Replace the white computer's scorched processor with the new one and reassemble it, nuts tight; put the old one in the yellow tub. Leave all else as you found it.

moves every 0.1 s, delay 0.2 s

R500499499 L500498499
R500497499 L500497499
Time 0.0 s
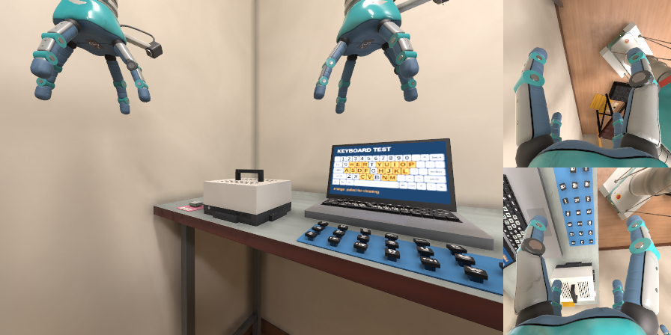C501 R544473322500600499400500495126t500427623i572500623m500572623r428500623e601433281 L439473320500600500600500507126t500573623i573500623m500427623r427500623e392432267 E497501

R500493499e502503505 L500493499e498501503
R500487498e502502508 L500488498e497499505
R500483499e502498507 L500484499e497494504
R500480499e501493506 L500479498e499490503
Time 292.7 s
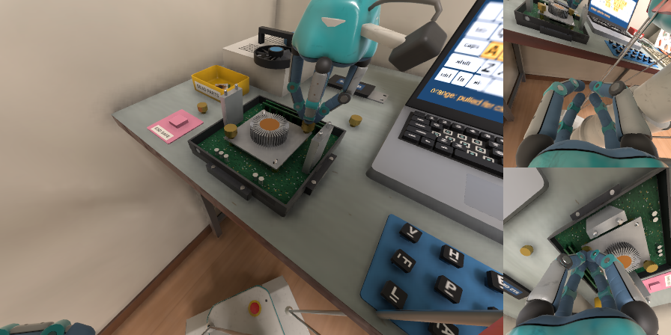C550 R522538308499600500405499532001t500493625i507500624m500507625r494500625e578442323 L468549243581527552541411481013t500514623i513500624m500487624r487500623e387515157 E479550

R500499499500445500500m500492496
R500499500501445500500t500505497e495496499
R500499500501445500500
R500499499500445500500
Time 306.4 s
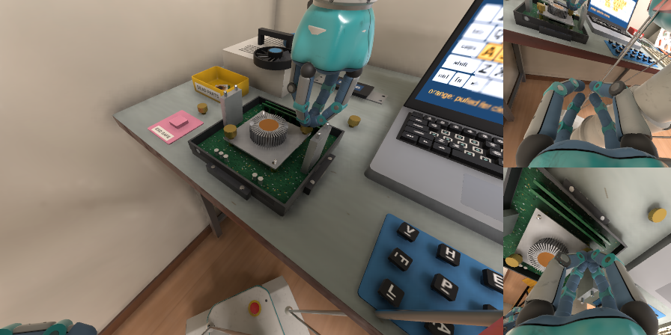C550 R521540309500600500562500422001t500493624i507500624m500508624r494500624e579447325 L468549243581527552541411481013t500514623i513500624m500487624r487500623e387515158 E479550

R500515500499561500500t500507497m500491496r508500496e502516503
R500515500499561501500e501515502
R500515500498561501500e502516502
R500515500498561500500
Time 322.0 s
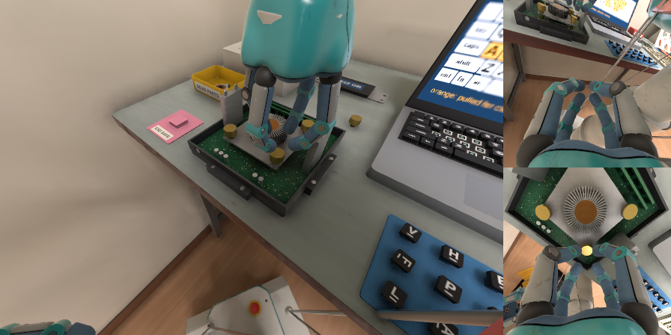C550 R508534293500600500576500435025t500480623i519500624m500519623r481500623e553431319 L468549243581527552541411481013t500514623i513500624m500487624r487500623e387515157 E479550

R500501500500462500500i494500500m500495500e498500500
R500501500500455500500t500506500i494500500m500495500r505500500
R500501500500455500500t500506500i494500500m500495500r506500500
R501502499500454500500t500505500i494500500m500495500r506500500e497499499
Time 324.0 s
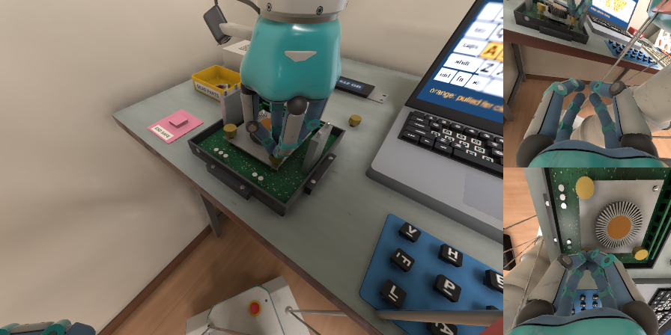C550 R508539293500600501600500497000t500494624i507500624m500507624r493500624e551435321 L468549243581527552541411481013t500514623i513500624m500487624r487500623e387515157 E479550

R500507500500560500500
R500507500499560500500
R499507500499560500500e502512504
R499507500500560500500e501511504
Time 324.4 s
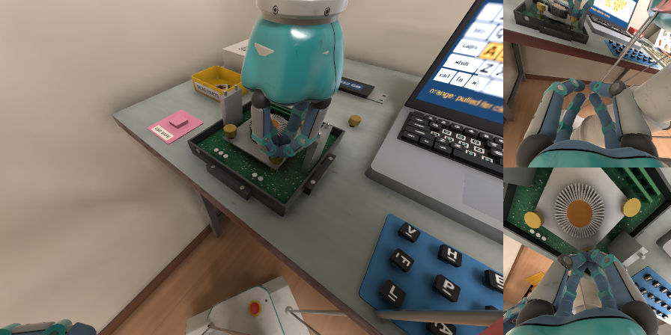C550 R508539293500600501560500420000t500494625i507500624m500507624r493500624e553438322 L468549243581527552541411481013t500514623i513500624m500487624r487500623e387515157 E479550

R499507500500560500500e501513504
R500507501499560500500e504514504
R500507501499561501500e505514504
R500507501500561500500
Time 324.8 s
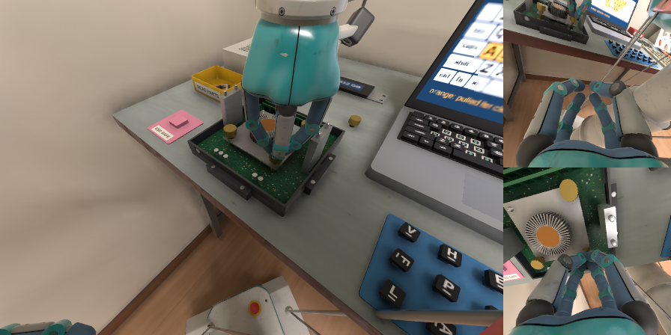C550 R508539293500600501476501403000t500494625i507500624m500507624r493500624e555441323 L468549243581527552541411481013t500514623i513500624m500487624r487500623e387515157 E479550

R500507501500560500500
R500506501499560500500
R500506501499560500500e504513503
R500506501500561500500e503512503
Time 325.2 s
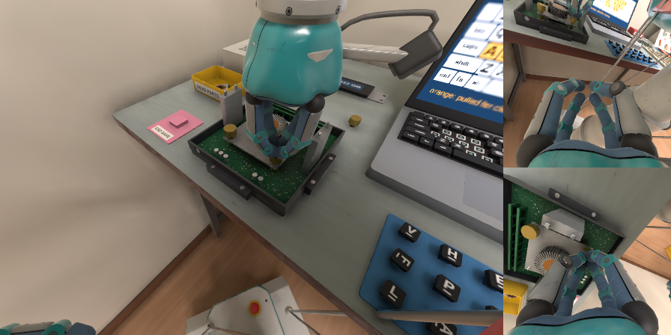C550 R508539292500600500409500459000t500494625i507500624m500507624r493500624e557444325 L468549243581527552541411481013t500514623i513500624m500487624r487500623e387515157 E479550

R500506501500561500500e503513503
R501506501500560500500e504514503
R501506501500560500500e505514503
R501506501500560500500e503513502
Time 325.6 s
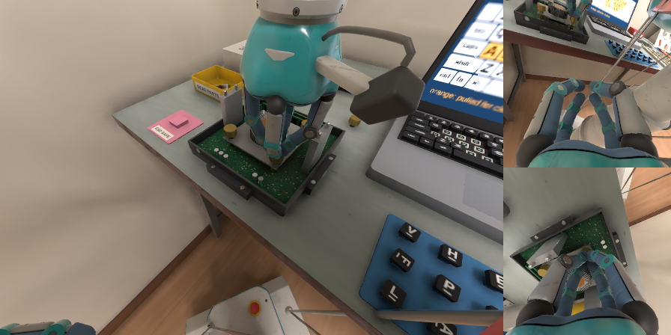C550 R508539292500600500411500546000t500494625i507500625m500507624r493500624e559448326 L468549243581527552541411481013t500514623i513500624m500487624r487500623e387515157 E479550

R501506500499560500500
R501506500499561500500
R501506500500557500500
R501506500500535500500
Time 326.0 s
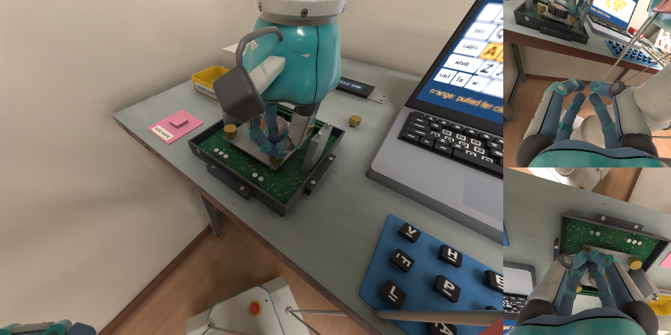C550 R508539293500600500479500598000t500494625i506500625m500507624r493500624e562452326 L468549243581527552541411481013t500514623i513500624m500487624r487500623e387515157 E479550

R500506500500513500500
hold
hold
R500501499
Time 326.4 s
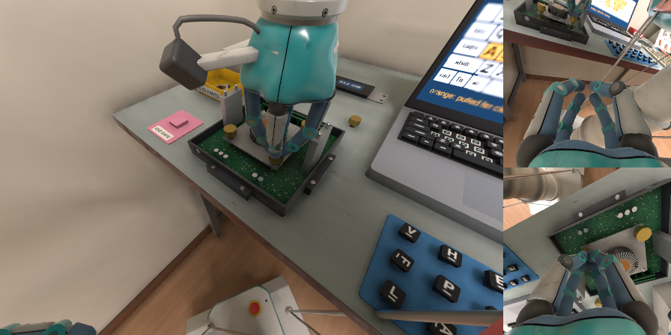C550 R508539293499600500533500595000t500494625i506500625m500507624r493500624e563455327 L468549243581527552541411481013t500514623i513500624m500487624r487500623e387515157 E479550

R500496499500496500500
R500496499500475500500e497490499
R501497500500453500500m500493496
R500498500500443500500
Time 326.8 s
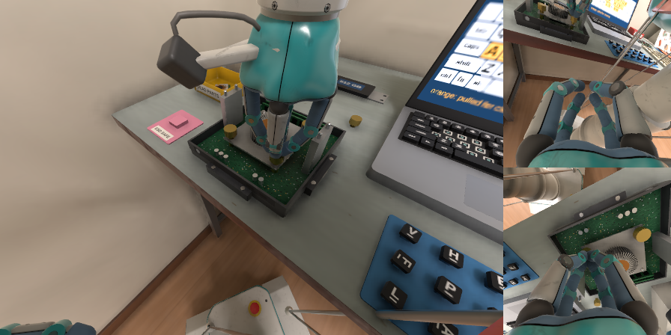C550 R508539292500600500526500597000t500494625i507500625m500507624r493500625e563455326 L468549243581527552541411481013t500514623i513500624m500487624r487500623e387515157 E479550

R500499500500441500500
R500499500500441500500
R500499500501441500500e494491498
R500499499501441500500
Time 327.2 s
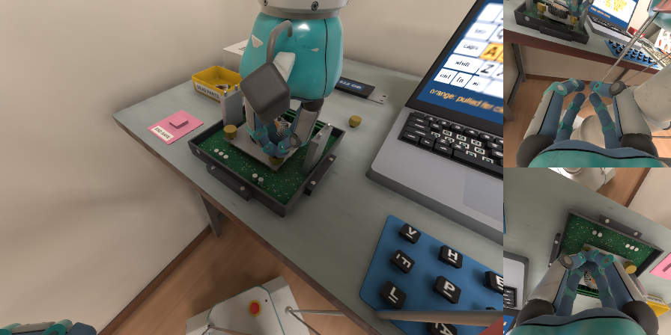C550 R508539292500600500445500583000t500494625i507500625m500507624r493500625e562451326 L468549243581527552541411481013t500514623i513500624m500487624r487500623e387515157 E479550

R500498499500441500500
R501499500500440500500t500506496r508500495
R501499500500440500500e496493498
R500499499500441500500i491500495
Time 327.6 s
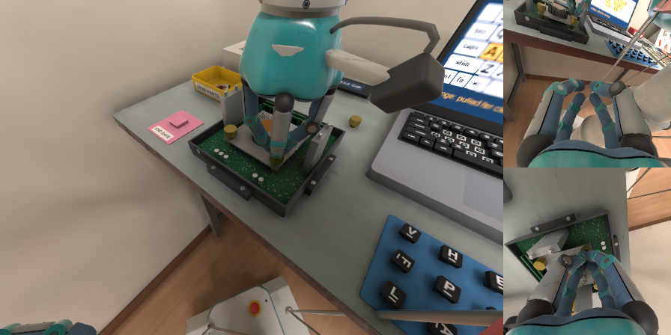C550 R508538292500600500400500509000t500494625i507500625m500507624r493500625e560448325 L468549243581527552541411481013t500514623i513500624m500487624r487500623e387515157 E479550

R500499499501441500500r508500496
R500499500501440500500e495493498
R500499500500440500500
R500499500500441500500i492500496r508500496
